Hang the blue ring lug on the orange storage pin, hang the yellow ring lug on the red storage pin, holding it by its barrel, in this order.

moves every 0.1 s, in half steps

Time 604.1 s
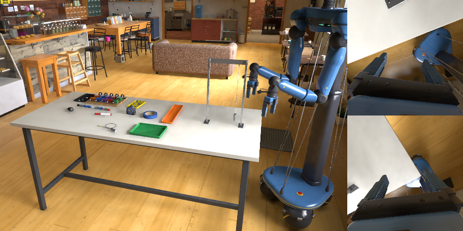C522 R652690810499600500564501577094e729657812 L657690711493600501576505565094e737656707

R500500500500500500494
R500496497498504501500
R498492491497508502487
R498488484492518506500
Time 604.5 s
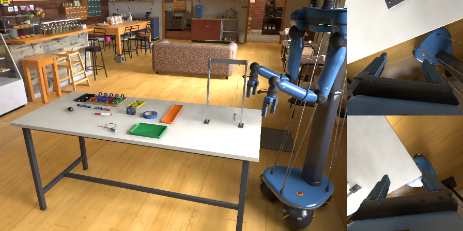C522 R652689808497600498568504573081e729657812 L657690711493600501576505565094e737656707

R496484475489528509488
R493480465485540510500
R491478456479552509494
R491476449477560506500
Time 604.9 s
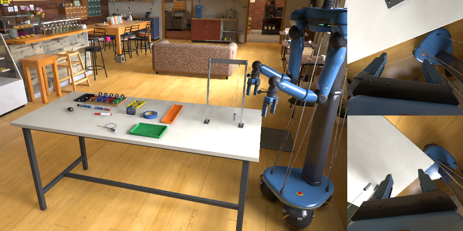C522 R651684800488598487588517544068e732656812 L657690711493600501576505565094e737656707

R489476447473566501493
R487476447471568495500
R487478447469568489494
R486478450468568485500
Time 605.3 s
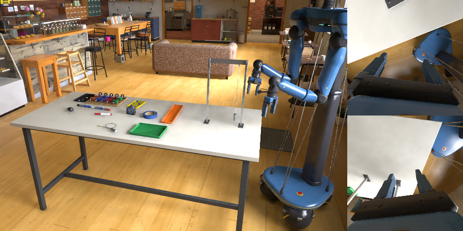C522 R648679788483595474598515491055e731656812 L657690711493600501576505565094e737656707

R486476453470568481493
R484472454469566476500
R484470457466566473494
R485468461466564473500
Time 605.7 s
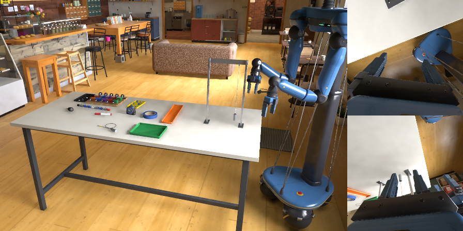C522 R644673778483590460581490442042e725657812 L657690711493600501576505565094e737656707

R483464462467564470493
R481460466467562467500
R481458469467560465493
R479454470466560463500
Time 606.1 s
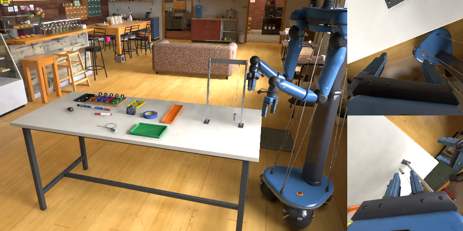C522 R640664771483583446540456420028e719656811 L657690711493600501576505565094e737656707

R479450473468558462500
R478446479466558460500
R476442483467556457500
R475438487467554457500
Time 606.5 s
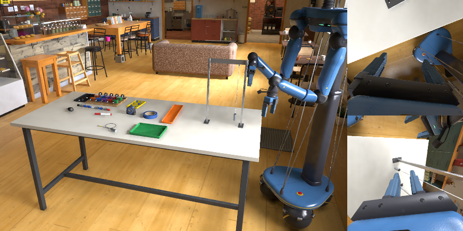C522 R635652766482573435487432428028e712655810 L657690711493600501576505565094e737656707

R473436488467554455500
R471432489466552453500
R471428492467550452500
R469424493466548450500
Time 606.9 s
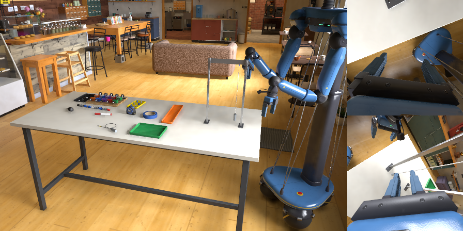C522 R629636764479563425438432460028e702653811 L657690711493600501576505565094e737656707

R468422495467546447500
R468418495468546446500
R467414493467544445500
R465414491468540446500
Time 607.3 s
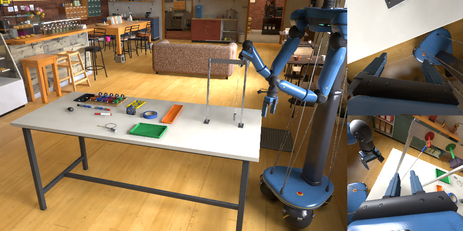C522 R621617762476553419408460501028e688648811 L657690711493600501576505565094e737656707

R467418490471536449500
R473428491476530456500
R478440492480524462500
R484456492486518473500
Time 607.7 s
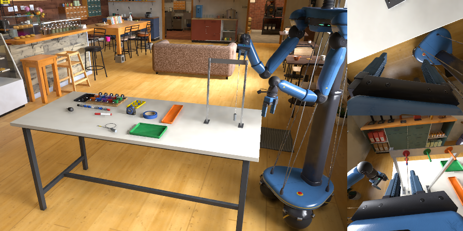C522 R615603760475547415403494525028e676642811 L657690711493600501576505565094e737656707

R489472493489510483500
R495484497494506492500
R497494500
R500498500500500500500
hold
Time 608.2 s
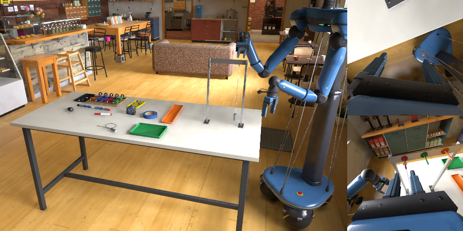C522 R614600760474546415404500529028e673640811 L657690711493600501576505565094e737656707

R500500500
R498508494
R495520484502500499500
R490530475
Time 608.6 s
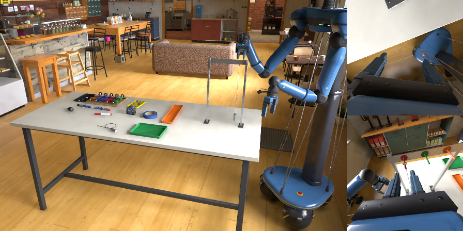C522 R613603757475546415404501529028e674640810 L657690711493600501576505565094e737656707

R489538466503500498500
R488538461
R488530461
R489524463
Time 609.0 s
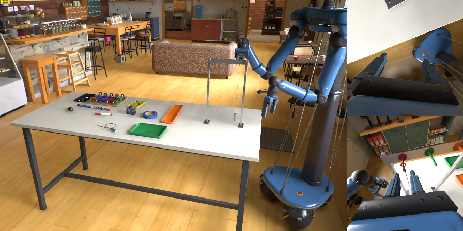C522 R610610749475548416404501529028e677642806 L657690711493600501576505565094e737656707

R491520466
R493514475
R495508484
R497504492
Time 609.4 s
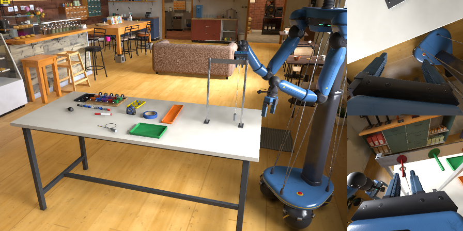C522 R609613744475548416404501529028e678643803 L657690711493600501576505565094e737656707

hold
R500500500
R502500499500500500472
hold
R500498500
hold
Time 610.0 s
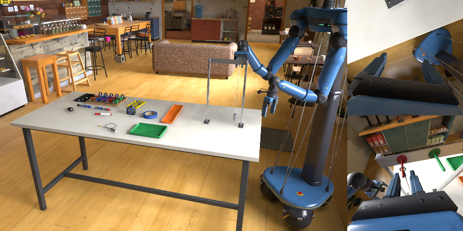C522 R609614744475548416404501529020e678643803 L657690711493600501576505565094e737656707

hold
hold
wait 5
R501498502
R504496505
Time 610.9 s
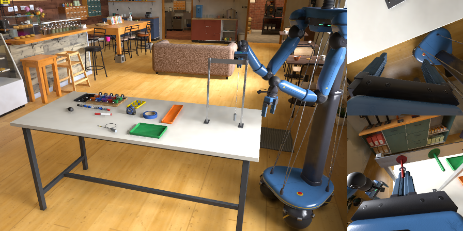C522 R609614744475548416404501529005e678643803 L657690711493600501576505565094e737656707

R506496511
R506496518
R508498524
R510498525
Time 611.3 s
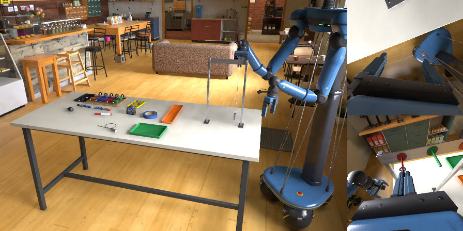C522 R610613747475548416404501529005e679643805 L657690711493600501576505565094e737656707

R507498525
R500498526
R490500523
R475500520
